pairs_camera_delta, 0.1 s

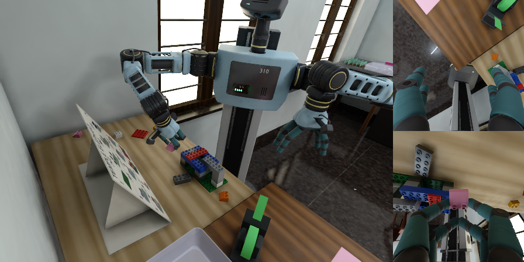R -85 41 866, 21 56 80, -78 -40 49, 25, tips 19 -20 130, 19 21 131, -19 5 125, -19 -5 125. L 312 48 673, -8 84 53, -100 -6 -4, 112, tips 19 66 131, 19 -66 131, -19 -66 131, -19 66 131. Base. Camera 624, 8 -84 -53

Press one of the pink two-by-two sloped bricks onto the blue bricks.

R: position x=+66 y=+17 z=-28 rotation rx=-1.1 ry=+6.6 rz=+4.0 grip=-15 thumb thumb_x=+0 thumb_y=+25 thumb_z=-11 index index_x=+0 index_y=-39 index_z=-22 middle middle_x=+0 middle_y=-19 middle_z=-12 ring ring_x=+0 ring_y=+19 ring_z=-12 | L: position x=+0 y=+0 z=+0 | base forward=+0 left=+0 turn_left=+0.0
